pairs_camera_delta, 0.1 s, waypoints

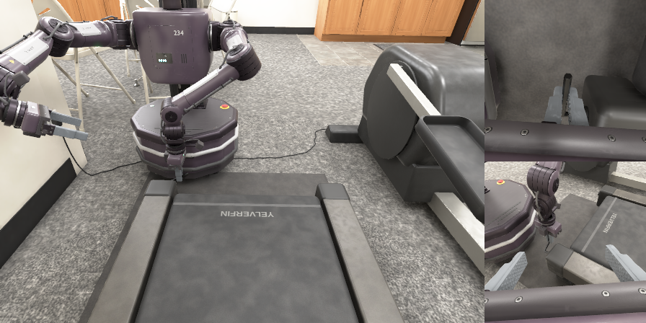R -440 -89 761, 72 19 66, 56 40 -73, 110. L -246 61 1109, -3 83 55, -1 55 -83, 8. Camera 844, 1 -83 -56

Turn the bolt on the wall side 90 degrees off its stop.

R: position x=+1 y=+0 z=+0 rotation rx=+0.6 ry=+0.4 rz=+0.1 | L: position x=+7 y=+20 z=+14 rotation rx=+0.4 ry=-9.0 rz=+12.4 grip=-8
